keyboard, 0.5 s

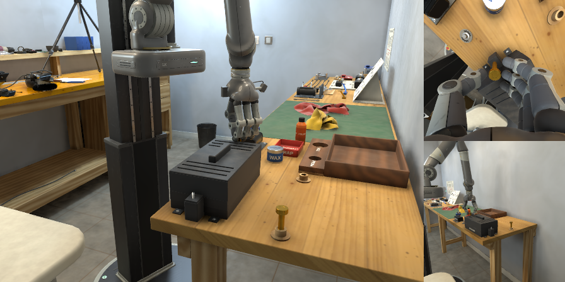R 88 308 1062, 0 100 0, 45 0 -89, 32, tips 0 -29 176, 30 25 178, 0 26 179, -30 25 178. Base. Camera 440, 0 30 95, 100 0 0

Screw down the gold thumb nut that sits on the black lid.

> d1 q55 index 0 1 0
